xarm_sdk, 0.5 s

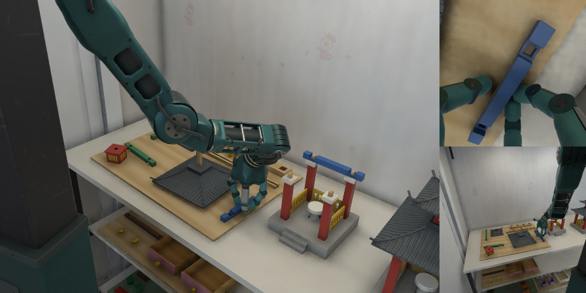R 404 -219 25, 1 0 -100, -36 -93 0, 19, tips 0 -35 153, 8 5 153, -8 4 153. Base. Camera -465 -523 732, 79 36 -50, 42 -91 2
arm.set_servo_cartesian([404.0, -218.8, 25.2, -179.8, -0.3, -21.0])
arm.set_gripper_position(108)
arm.move_thumb(0.0, -35.2, 152.9)
arm.move_index(7.9, 4.6, 152.5)
arm.move_middle(-7.6, 4.4, 152.6)
base.move(0.0, 0.0, 0.0)

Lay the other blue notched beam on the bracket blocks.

arm.set_servo_cartesian([403.9, -218.7, 25.3, -179.8, -0.3, -21.0])
arm.set_gripper_position(0)
arm.move_thumb(0.0, -25.7, 151.9)
arm.move_index(3.9, 2.6, 152.5)
arm.move_middle(-3.6, 2.4, 152.6)
base.move(-0.1, 0.0, 0.0)
